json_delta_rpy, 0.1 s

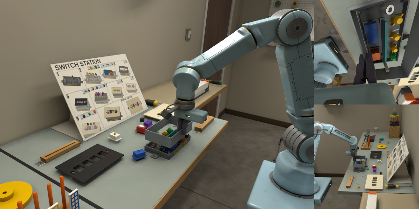R 434 227 75, 0 0 -100, 100 1 0, 2. Camera 125 903 437, 49 -80 -34, -84 -54 5

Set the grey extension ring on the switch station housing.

{"arm": {"position": {"x": -0.2, "y": -0.6, "z": -2.9}, "grip": 0.01}}
